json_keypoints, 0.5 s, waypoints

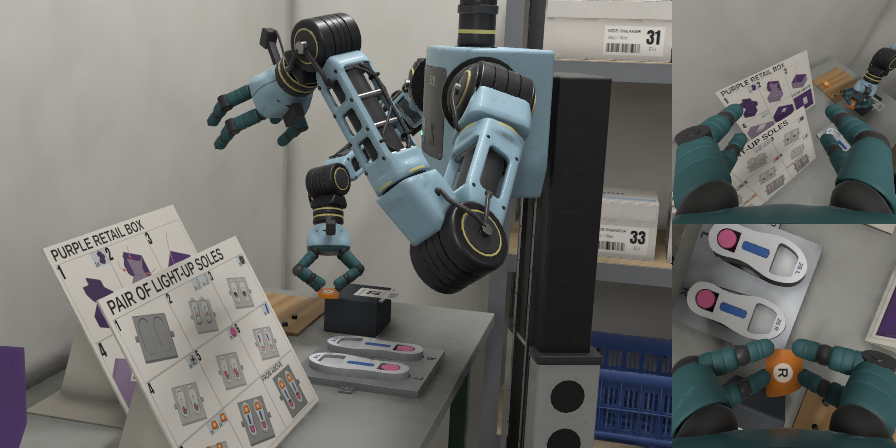R 268 -190 107, -1 41 -91, 100 0 -1, 14, tips 18 -16 107, 19 15 106, -19 21 109, -19 -21 109. L 412 198 454, 44 -69 -57, -85 -53 0, 85, tips 19 51 131, 19 -51 131, -19 -51 131, -19 51 131. Base. Camera 383 1582 592, -7 -98 -19, -100 6 3
{"right": {"points": [268.7, -238.8, 216.2, 250.9, -189.9, 106.7, 285.0, -189.9, 106.6], "thumb": [18.5, -15.8, 106.8], "index": [18.6, 14.5, 106.3], "middle": [-18.6, 21.2, 108.9], "ring": [-18.6, -21.4, 109.2]}, "left": {"points": [359.3, 281.3, 523.1, 367.0, 169.9, 454.4, 456.2, 226.0, 454.3], "thumb": [18.6, 50.9, 131.1], "index": [18.6, -50.7, 131.1], "middle": [-18.6, -51.4, 130.8], "ring": [-18.6, 51.2, 131.1]}, "base": [0.0, 0.0, 0.000]}

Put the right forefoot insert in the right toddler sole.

{"right": {"points": [223.6, -179.3, 188.3, 223.6, -126.3, 79.3, 256.2, -137.7, 79.2], "thumb": [18.5, -16.0, 107.4], "index": [18.6, 15.1, 106.2], "middle": [-18.6, 15.7, 105.8], "ring": [-18.6, -14.5, 105.4]}, "left": {"points": [359.2, 281.4, 523.1, 366.8, 170.0, 454.4, 456.2, 226.3, 454.3], "thumb": [18.6, 51.0, 131.1], "index": [18.6, -50.9, 131.1], "middle": [-18.6, -51.7, 131.0]}, "base": [0.0, 0.1, 0.000]}
